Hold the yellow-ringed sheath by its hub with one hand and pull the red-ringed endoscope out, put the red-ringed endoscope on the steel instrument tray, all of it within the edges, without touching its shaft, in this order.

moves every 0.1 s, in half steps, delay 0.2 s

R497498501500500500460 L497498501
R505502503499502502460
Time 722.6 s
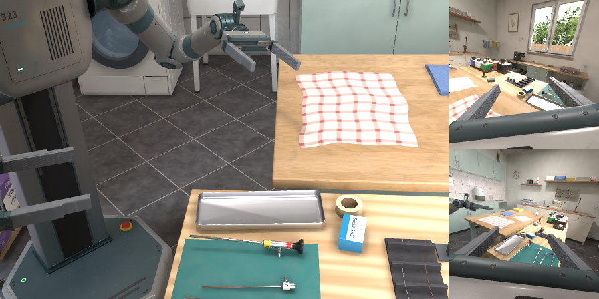C534 R432639431591511540540504408128e337690456 L524652553548507412416475452128e444689668

R518510510499504504460
R541524518498508511460
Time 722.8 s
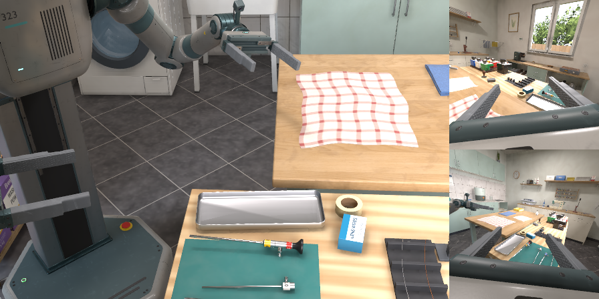C534 R432639431591511540540504408088e337690456 L524652553548507412416475452128e444689668

R568540529496512517466 L499498502
R591554537494516523500e539512521
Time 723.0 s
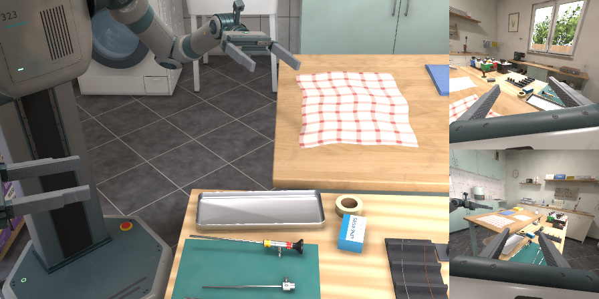C534 R435641432591513538538505408048e337690457 L524652553548507412416475452128e444689668

R604564543495520525500e550514526
R610568545495522528500e559512530
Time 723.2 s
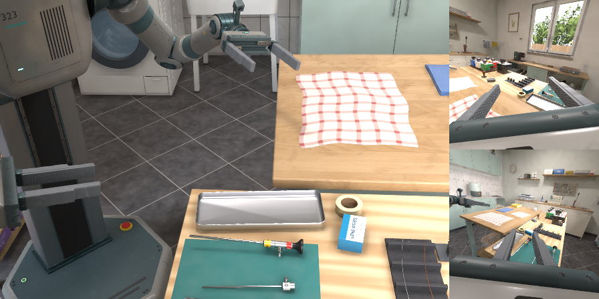C534 R441645435592519535534506406042e340691458 L524652553548507412416475452128e444689668

R611570546495524528500e564508531
R610570545493524529500e568504531
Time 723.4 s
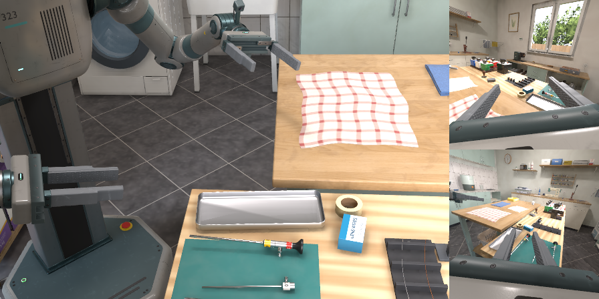C534 R451651438592526529528507404042e344692460 L524652553548507412416475452128e444689668

R610572545493522529500e574502533
R609574542493522529500e579500534
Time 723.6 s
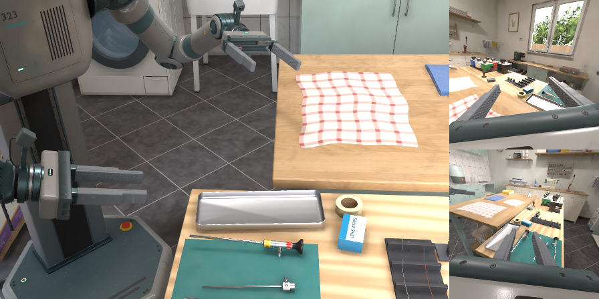C534 R460657442591534523521508403042e350693463 L524652553548507412416475452128e444689668

R607576541494522530500e584496537
R607578538494524530500
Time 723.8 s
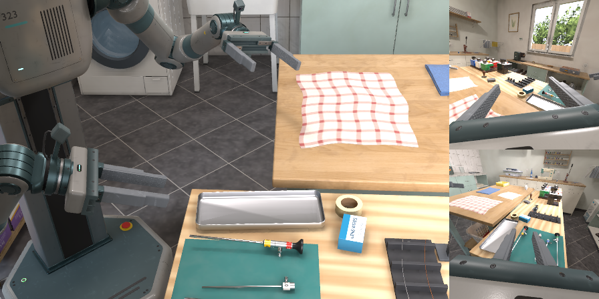C534 R469663445589542517515507401042e356693466 L524652553548507412416475452128e444689668

R605580537493524529500
R602584535493524529500
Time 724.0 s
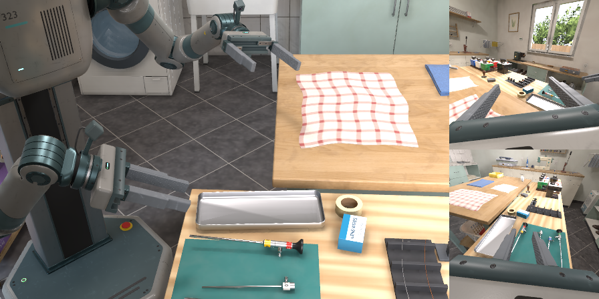C534 R478669449586549511508507401042e363692469 L524652553548507412416475452128e444689668

R599588533493524529500
R593592526494522527500
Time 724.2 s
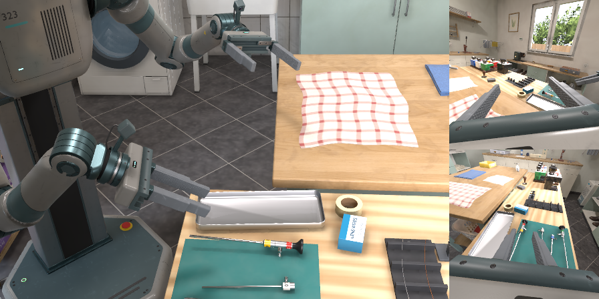C534 R487676452583556504501505400042e369691472 L524652553548507412416475452128e444689668

R586594522495520525500e564470516
R569582515495516521500e542464487
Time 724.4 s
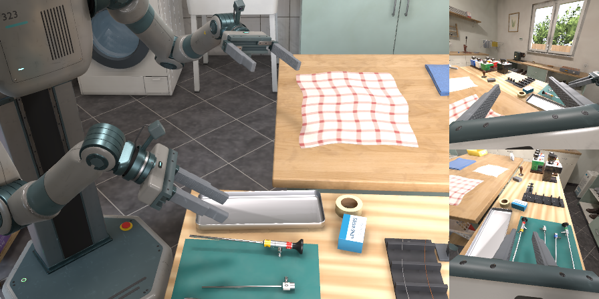C534 R495683454578563498495503400042e376690476 L524652553548507412416475452128e444689668

R548564508497512515500e523464470
R526542501e510474471
